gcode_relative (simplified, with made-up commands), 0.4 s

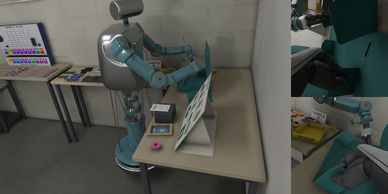R 421 16 73, -40 9 -91, 11 99 5, 0, tips 15 38 123, 21 50 125, 5 52 125. L 546 261 47, 56 -9 -82, 8 100 -5, 0, tips 16 -40 124, 21 -51 126, 4 -51 124. Base. Camera 462 -1526 811, -19 86 -47, 98 16 -12

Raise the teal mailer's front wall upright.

T1 G91 G1 X14.4 Y-1.8 Z-0.7 A-0.3 B0.2 C1.1 S0.0
